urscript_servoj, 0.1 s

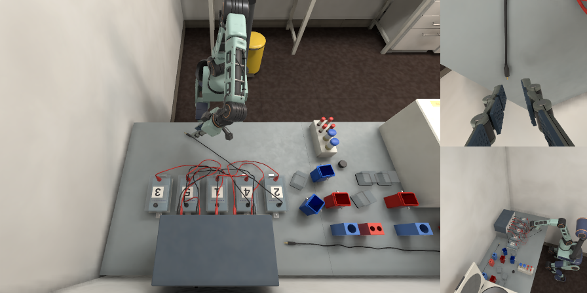R joints -29 18 -27 102 -25 78 123, 428 -103 105, -20 -55 -81, 93 -37 2, 27. Torso joints 136. Base. Camera 887 5 889, -44 0 -90, 0 100 0
servoj([-0.5053, 0.3098, -0.4743, 1.7812, -0.4447, 1.3616, 2.1415])
rq_move(205)
set_torso([0.136])
set_base([0.000, 0.000, 0.0000])

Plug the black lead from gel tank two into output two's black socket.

servoj([-0.4295, 0.3412, -0.5163, 1.8185, -0.3946, 1.3209, 2.1692])
